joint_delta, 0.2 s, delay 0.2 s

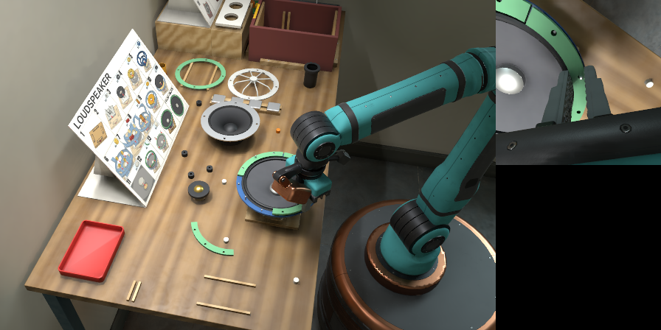R joints -31 -16 118 0 78 -14, 429 221 931, 1 0 -100, -70 71 0, 15. Base. Camera 448 965 1848, 11 -67 -73, -98 -18 3

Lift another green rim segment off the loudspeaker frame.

R462512461500527487485 B500500500
